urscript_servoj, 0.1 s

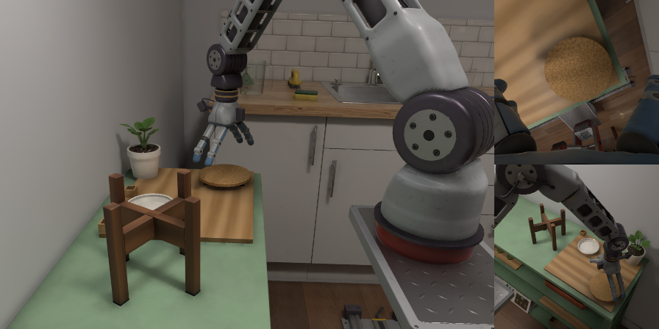R joints 47 35 106 0 38 73, 652 -397 88, 0 0 -100, -51 -86 0, 126, tips 19 -101 127, 18 102 129, -18 102 129, -18 -102 129. Torso joints 408. Camera 599 613 451, 0 -93 -36, -100 -1 3
servoj([0.8219, 0.6187, 1.8556, 0.0043, 0.6681, 1.2755])
rq_move(0)
set_thumb([0.019, -0.101, 0.127])
set_index([0.018, 0.102, 0.129])
set_middle([-0.018, 0.102, 0.129])
set_ring([-0.018, -0.102, 0.129])
set_torso([0.408])

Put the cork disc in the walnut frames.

servoj([0.8232, 0.6254, 1.8535, 0.0042, 0.6639, 1.2743])
set_thumb([0.019, -0.097, 0.130])
set_index([0.018, 0.098, 0.131])
set_middle([-0.018, 0.098, 0.132])
set_ring([-0.018, -0.098, 0.131])
